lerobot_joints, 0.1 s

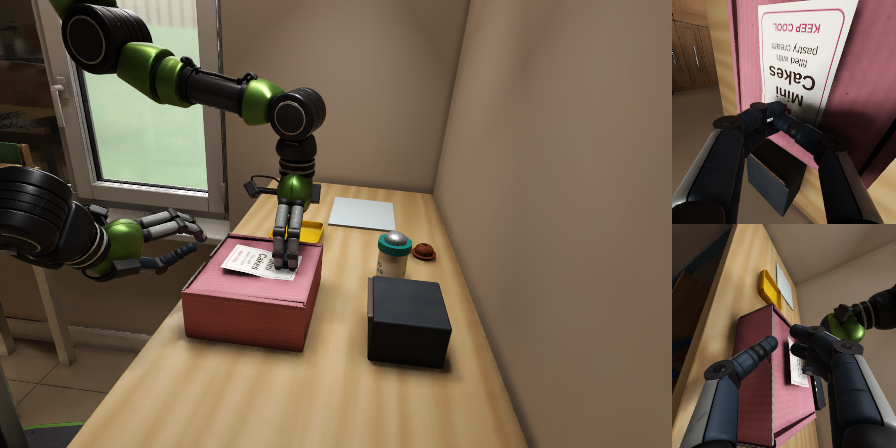R joints -9 -27 100 40 -53 -42, 390 -40 113, 72 66 -23, 38 -10 92, 13, tips 0 -15 145, 12 15 147, -12 14 147. L joints -24 24 59 -3 -83 -78, 543 -70 92, -12 -60 -79, 18 77 -61, 0, tips 0 -3 142, 12 -8 147, -12 -9 146. Torso joints 835. Base. Camera 511 -622 418, 17 89 -42, 98 -15 8
{"right_j1.pos": -8.8, "right_j2.pos": -27.1, "right_j3.pos": 99.9, "right_j4.pos": 39.7, "right_j5.pos": -53.3, "right_j6.pos": -41.9, "right_grip.pos": 10, "right_thumb_x.pos": 0.0, "right_thumb_y.pos": -15.4, "right_thumb_z.pos": 145.4, "right_index_x.pos": 11.5, "right_index_y.pos": 14.7, "right_index_z.pos": 146.9, "right_middle_x.pos": -11.5, "right_middle_y.pos": 14.0, "right_middle_z.pos": 146.9, "left_j1.pos": -23.9, "left_j2.pos": 24.2, "left_j3.pos": 58.9, "left_j4.pos": -2.6, "left_j5.pos": -83.2, "left_j6.pos": -78.2, "left_grip.pos": 0, "left_thumb_x.pos": 0.0, "left_thumb_y.pos": -2.8, "left_thumb_z.pos": 141.6, "left_index_x.pos": 11.5, "left_index_y.pos": -8.2, "left_index_z.pos": 146.6, "left_middle_x.pos": -11.5, "left_middle_y.pos": -8.8, "left_middle_z.pos": 146.4, "t1.pos": 834.9, "forward.pos": 0.0, "left.pos": 0.0, "turn_left.pos": 0.0}

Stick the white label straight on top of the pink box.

{"right_j1.pos": -10.3, "right_j2.pos": -26.2, "right_j3.pos": 92.9, "right_j4.pos": 43.0, "right_j5.pos": -47.0, "right_j6.pos": -46.6, "right_grip.pos": 10, "right_thumb_x.pos": 0.0, "right_thumb_y.pos": -14.8, "right_thumb_z.pos": 145.7, "right_index_x.pos": 11.5, "right_index_y.pos": 14.5, "right_index_z.pos": 146.9, "right_middle_x.pos": -11.5, "right_middle_y.pos": 13.9, "right_middle_z.pos": 147.0, "left_j1.pos": -23.1, "left_j2.pos": 24.3, "left_j3.pos": 58.7, "left_j4.pos": -2.9, "left_j5.pos": -83.4, "left_j6.pos": -79.1, "left_grip.pos": 0, "left_thumb_x.pos": 0.0, "left_thumb_y.pos": -1.2, "left_thumb_z.pos": 142.7, "left_index_x.pos": 11.5, "left_index_y.pos": -2.2, "left_index_z.pos": 144.7, "left_middle_x.pos": -11.5, "left_middle_y.pos": -2.8, "left_middle_z.pos": 144.5, "t1.pos": 834.6, "forward.pos": 0.2, "left.pos": 0.1, "turn_left.pos": 0.0}
